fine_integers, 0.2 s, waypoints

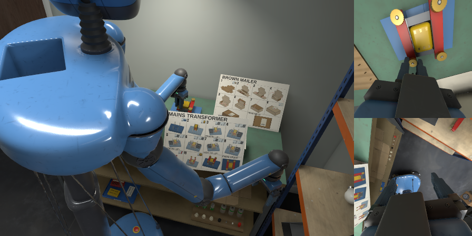R 591 -241 997, 0 0 -100, 0 -100 0, 94. L 500 484 967, 0 0 -100, 47 -88 0, 22. Base. Camera -17 -650 1936, 31 69 -65, 93 -38 4
59059,-24100,99734,31410,0,-16,9400,49963,48360,96716,30472,7587,-29,2200,0,0,0

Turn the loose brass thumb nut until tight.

59044,-24113,99736,31411,0,-10,9400,49943,48275,96679,31404,401,-37,0,-5,1,-1
